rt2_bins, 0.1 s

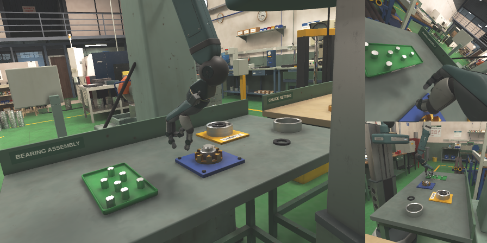R 329 266 84, -3 3 -100, 78 62 0, 17, tips 15 24 124, 16 70 125, 6 43 74. Base. Camera -348 425 318, 94 -24 -23, -27 -96 -9

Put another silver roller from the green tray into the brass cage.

0 120 145 128 126 127 142 209 128 128 128 128 128 128 128 128 128 128 128 128
